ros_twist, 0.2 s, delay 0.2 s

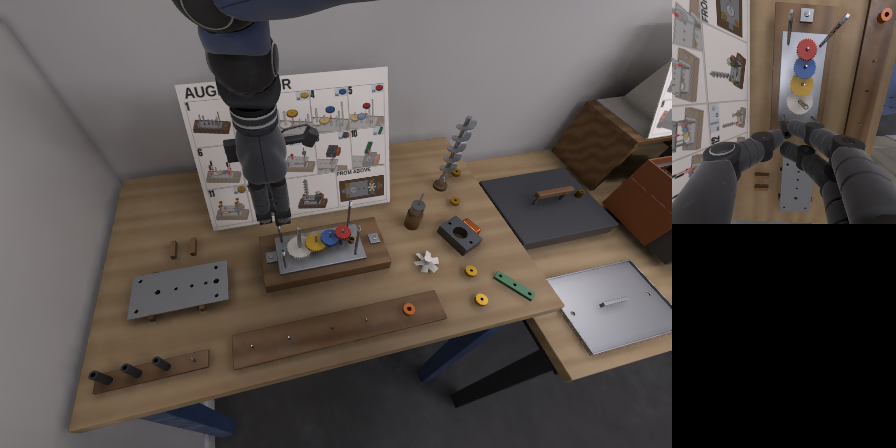R 900 -31 150, 0 0 -100, -98 19 0, 0, tips 0 -11 176, 15 14 179, -15 5 176. Base. Camera 530 34 588, 53 -28 -80, -42 -91 4

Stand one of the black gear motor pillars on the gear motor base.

twist: {linear: {x: 0.002, y: 0.000, z: -0.013}, angular: {x: 0.00, y: 0.00, z: 0.00}}
gripper: {position: 0.000}
thumb: {thumb_x: 0.000, thumb_y: 0.000, thumb_z: 0.000}
index: {index_x: 0.000, index_y: 0.000, index_z: 0.000}
middle: {middle_x: 0.000, middle_y: 0.000, middle_z: 0.000}
cmd_vel: {linear: {x: 0.000, y: 0.000}, angular: {z: 0.00}}
